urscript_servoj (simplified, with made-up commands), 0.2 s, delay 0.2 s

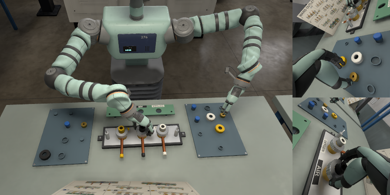R joints 83 42 -60 94 98 -72 26, 544 1 56, 0 -1 -100, 48 88 -1, 46, tips 11 9 104, 20 68 105, 5 67 105. L joints 73 110 -75 115 127 -42 -11, 457 384 66, 0 -1 -100, -82 57 0, 38, tips 13 -14 105, 20 -65 106, 6 -64 105. Torso joints 197. Base. Camera 988 -31 771, -65 7 -75, 7 100 2
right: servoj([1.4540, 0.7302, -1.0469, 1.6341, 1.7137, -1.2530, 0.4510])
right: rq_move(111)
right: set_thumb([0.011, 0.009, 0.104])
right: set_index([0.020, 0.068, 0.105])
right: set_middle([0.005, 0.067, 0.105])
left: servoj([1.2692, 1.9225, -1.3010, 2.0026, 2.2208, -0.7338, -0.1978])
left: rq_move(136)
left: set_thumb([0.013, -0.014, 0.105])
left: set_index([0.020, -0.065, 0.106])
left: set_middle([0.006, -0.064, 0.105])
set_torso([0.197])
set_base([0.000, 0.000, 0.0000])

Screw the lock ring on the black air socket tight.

right: servoj([1.6005, 0.6799, -1.2338, 1.7712, 1.4174, -1.6186, 1.7318])
right: rq_move(157)
right: set_thumb([0.015, 0.027, 0.102])
right: set_index([0.019, 0.060, 0.104])
right: set_middle([0.005, 0.060, 0.103])
left: servoj([1.2690, 1.9216, -1.3012, 2.0015, 2.2201, -0.7341, -0.1975])
set_base([0.000, 0.000, 0.0002])
